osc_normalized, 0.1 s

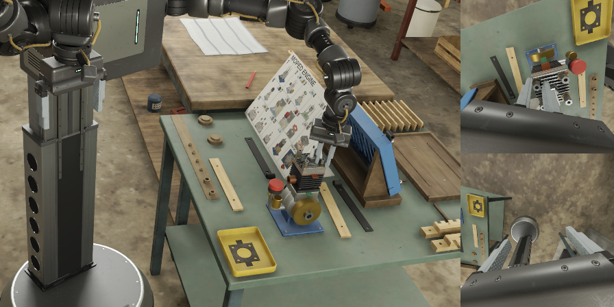R 477 -352 1389, 0 0 -100, 0 -100 0, 110. L 603 417 1046, 0 0 -100, -82 -57 0, 21. Base. Camera 1392 -956 2086, -52 63 -57, 69 71 15

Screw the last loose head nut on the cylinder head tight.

[0.000, 0.000, 0.000, 0.000, 0.000, 0.000, -1.00, 0.002, -0.002, 0.000, 0.006, -0.002, 0.355, 0.62, 0.000, 0.000, 0.000]
